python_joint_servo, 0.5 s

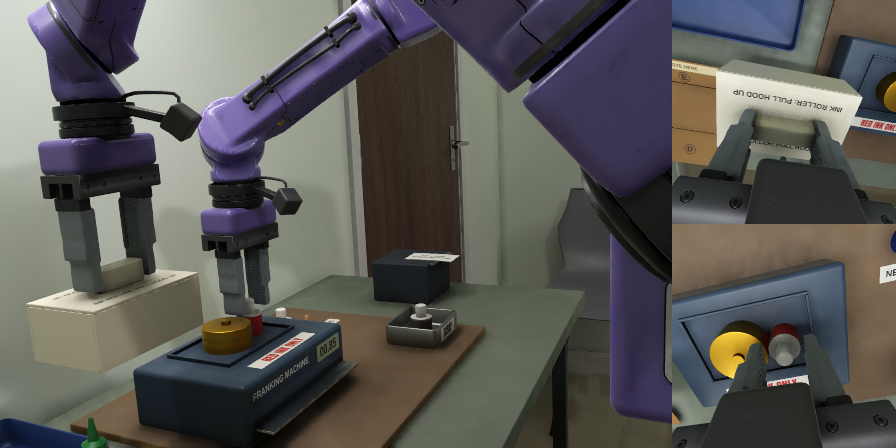R joints 129 -12 13 70 15 -69 38, 592 -80 925, 0 0 -100, 0 -100 0, 39. L joints 141 12 29 83 -6 -80 53, 558 151 1024, 0 0 -100, 3 -100 0, 55. Torso joints 712. Base. Camera 77 563 1154, 50 -85 -17, -87 -49 -7
right.servo_j([2.254, -0.213, 0.231, 1.215, 0.270, -1.197, 0.670])
right.gripper.move(0.039)
left.servo_j([2.462, 0.207, 0.502, 1.447, -0.096, -1.400, 0.923])
left.gripper.move(0.055)
torso.move(0.712)
base.move(0.000, 0.000, 0.000)

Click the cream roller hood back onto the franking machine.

right.servo_j([2.418, -0.116, 0.222, 1.369, 0.265, -1.223, 0.618])
left.servo_j([2.415, 0.108, 0.541, 1.356, -0.046, -1.426, 0.972])
left.gripper.move(0.045)
